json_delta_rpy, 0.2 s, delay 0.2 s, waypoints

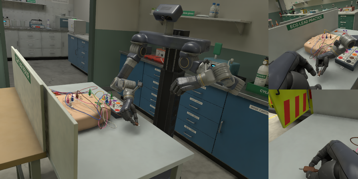R 515 166 61, -3 67 -74, 100 4 0, 1, tips 15 35 125, 16 58 126, 7 45 63, -10 41 56, -22 41 51. L 416 324 259, -18 -50 -85, -75 63 -21, 11, tips 15 -28 125, 15 -65 126, 7 -43 74, -10 -41 66, -21 -39 60. Base. Camera 1309 772 590, -74 -59 -33, -65 76 10

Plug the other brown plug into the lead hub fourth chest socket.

{"right": {"position": {"x": -24.7, "y": -19.9, "z": 78.3}, "rotation": {"roll": -17.5, "pitch": -0.9, "yaw": 22.3}, "grip": 0.00, "thumb": {"thumb_x": 2.5, "thumb_y": 24.0, "thumb_z": -9.4}, "index": {"index_x": 3.7, "index_y": -24.3, "index_z": -10.6}, "middle": {"middle_x": 0.0, "middle_y": 0.4, "middle_z": -0.4}, "ring": {"ring_x": -0.5, "ring_y": 1.5, "ring_z": -0.4}, "little": {"little_x": 0.2, "little_y": 0.4, "little_z": -0.4}}, "left": {"position": {"x": 0.3, "y": 0.0, "z": -0.1}, "thumb": {"thumb_x": 0.2, "thumb_y": -0.5, "thumb_z": 0.0}, "index": {"index_x": -0.2, "index_y": 0.3, "index_z": 0.1}, "middle": {"middle_x": -0.1, "middle_y": -0.1, "middle_z": -0.8}, "ring": {"ring_x": 0.0, "ring_y": 0.0, "ring_z": -0.4}, "little": {"little_x": -0.6, "little_y": 0.3, "little_z": 0.1}}, "base": {"forward": 0.1, "left": 0.4, "turn_left": 0.0}}
